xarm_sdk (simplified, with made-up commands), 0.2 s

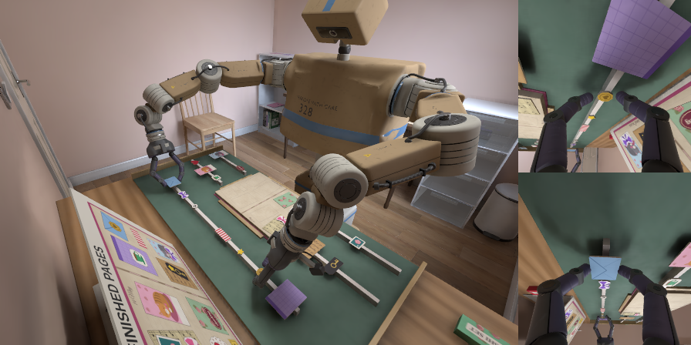R 545 -290 50, 1 42 -91, -100 2 0, 39, tips 0 -28 146, 0 27 146. L 548 193 36, 17 -39 -91, 92 39 0, 34, tips 0 25 146, 0 -25 146. Base. Camera 798 448 524, -58 -63 -52, -74 67 2
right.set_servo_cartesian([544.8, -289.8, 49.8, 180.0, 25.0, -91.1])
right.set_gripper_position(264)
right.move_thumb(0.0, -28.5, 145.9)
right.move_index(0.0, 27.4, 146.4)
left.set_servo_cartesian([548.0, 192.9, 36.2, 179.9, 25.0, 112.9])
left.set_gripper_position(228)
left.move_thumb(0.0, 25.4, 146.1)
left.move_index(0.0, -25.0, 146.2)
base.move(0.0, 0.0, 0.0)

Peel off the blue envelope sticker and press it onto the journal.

right.set_servo_cartesian([523.2, -262.2, 54.6, 179.9, 25.0, -91.8])
right.set_gripper_position(164)
right.move_thumb(0.0, -26.5, 145.0)
right.move_index(0.0, 24.5, 145.8)
left.set_servo_cartesian([547.9, 192.9, 36.2, 179.9, 25.0, 112.9])
left.set_gripper_position(227)
left.move_thumb(0.0, 26.0, 145.4)
left.move_index(0.0, -25.1, 146.1)
